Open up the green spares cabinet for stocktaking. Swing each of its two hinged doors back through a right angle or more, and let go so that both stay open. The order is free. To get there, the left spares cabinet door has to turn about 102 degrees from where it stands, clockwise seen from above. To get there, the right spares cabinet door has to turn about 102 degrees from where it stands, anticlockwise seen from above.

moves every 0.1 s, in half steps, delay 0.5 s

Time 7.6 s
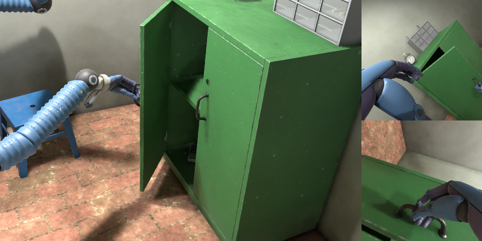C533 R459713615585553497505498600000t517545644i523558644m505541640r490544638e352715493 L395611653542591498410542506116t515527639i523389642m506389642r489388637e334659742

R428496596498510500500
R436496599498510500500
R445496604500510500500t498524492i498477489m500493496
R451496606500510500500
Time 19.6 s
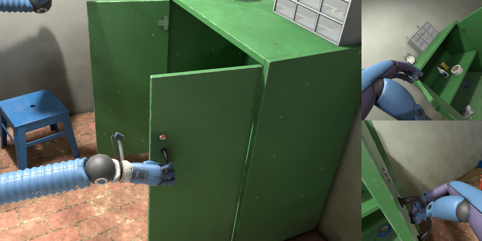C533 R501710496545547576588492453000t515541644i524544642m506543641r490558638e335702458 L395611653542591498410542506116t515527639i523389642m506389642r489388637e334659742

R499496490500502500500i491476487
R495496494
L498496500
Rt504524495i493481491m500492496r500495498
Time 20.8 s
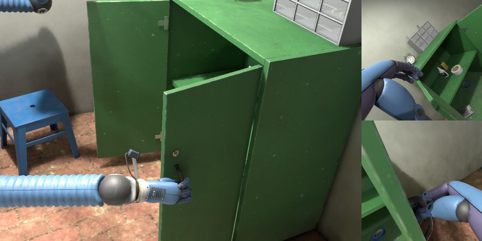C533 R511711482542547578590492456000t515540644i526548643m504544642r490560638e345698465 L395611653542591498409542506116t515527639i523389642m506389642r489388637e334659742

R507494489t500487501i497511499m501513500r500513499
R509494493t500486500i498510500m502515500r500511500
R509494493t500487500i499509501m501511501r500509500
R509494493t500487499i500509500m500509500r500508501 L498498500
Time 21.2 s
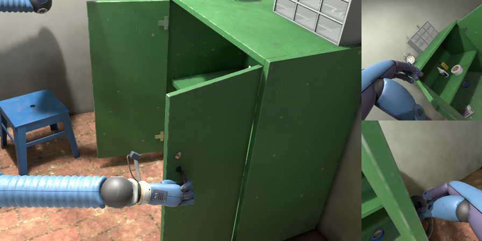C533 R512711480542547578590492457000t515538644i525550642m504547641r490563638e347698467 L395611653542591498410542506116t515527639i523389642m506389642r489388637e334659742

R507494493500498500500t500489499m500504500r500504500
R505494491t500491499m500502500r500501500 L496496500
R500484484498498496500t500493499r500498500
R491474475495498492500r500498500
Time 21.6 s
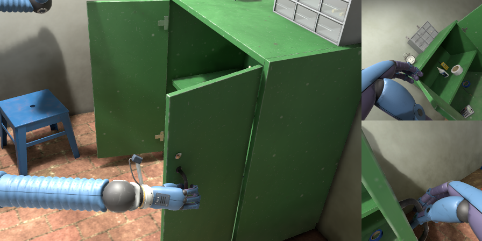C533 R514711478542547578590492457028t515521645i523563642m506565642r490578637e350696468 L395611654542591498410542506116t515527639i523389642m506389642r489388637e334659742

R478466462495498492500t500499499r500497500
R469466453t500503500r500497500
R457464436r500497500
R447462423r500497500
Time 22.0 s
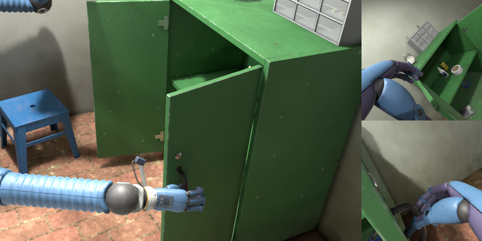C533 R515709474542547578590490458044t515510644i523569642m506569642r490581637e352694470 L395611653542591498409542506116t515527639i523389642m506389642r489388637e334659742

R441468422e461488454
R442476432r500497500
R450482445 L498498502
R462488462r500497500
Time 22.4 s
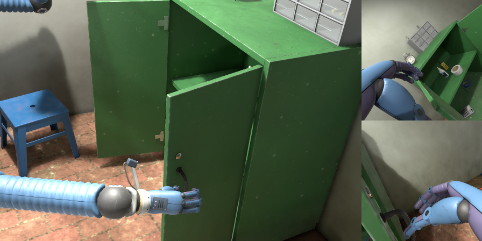C533 R510704465542547577590487459041t515513644i523569642m506569642r490577637e347693464 L395611653542591498410542506116t515527639i523389642m506389642r489388637e334659742

R478492480r500497500
Rr500497500 L498496502
Rr500497500
hold
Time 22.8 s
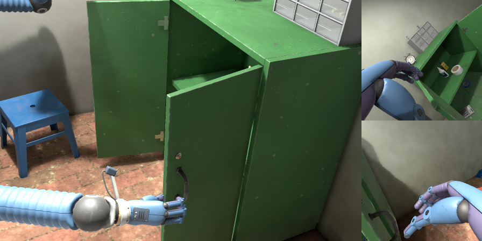C533 R497699449542547577590487459041t515514644i523569642m506569642r490574637e338692453 L395611653542591498410542506116t515527639i523389642m506389642r489388637e333659742

hold
R498496502
hold
R498494500 L498498500
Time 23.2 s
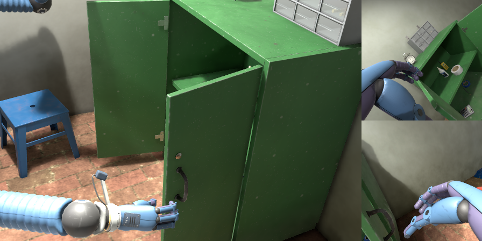C533 R496699447542547577590487459041t515514644i523569642m506569642r490570637e335692452 L395611654542591498410542506116t515527639i523389642m506389642r489388637e333659742

hold
hold
hold
hold
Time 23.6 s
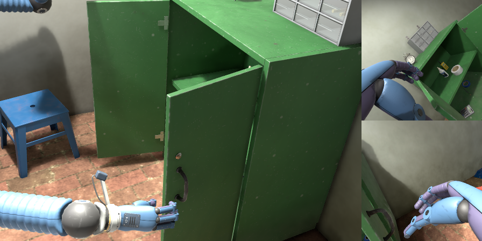C533 R496699447542547578590487459041t515514644i523569642m506569642r490569637e336692452 L395611654542591498410542506116t515527639i523389642m506389642r489388637e333659742

hold
hold
R498494502
hold
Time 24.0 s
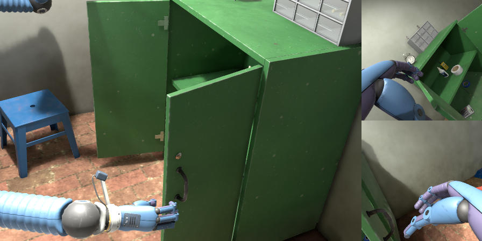C533 R496699447542547578590487459041t515514644i523569642m506569642r490569637e336692452 L395611653542591498410542506116t515527639i523389642m506389642r489388637e333659742

hold
hold
hold
hold
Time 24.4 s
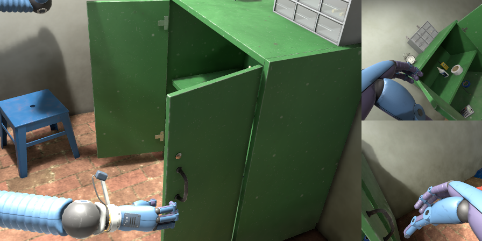C533 R496699447542547578590487459041t515514644i523569642m506569642r490569637e336692452 L395611653542591498410542506116t515527639i523389642m506389642r489388637e333659742

hold
hold
hold
hold
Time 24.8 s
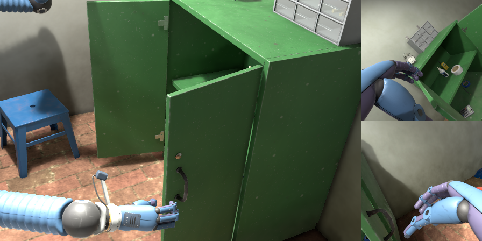C533 R496699447542547577590487459041t515514644i523569642m506569642r490569637e336692452 L395611653542591498410542506116t515527639i523389642m506389642r489388637e333659742

done
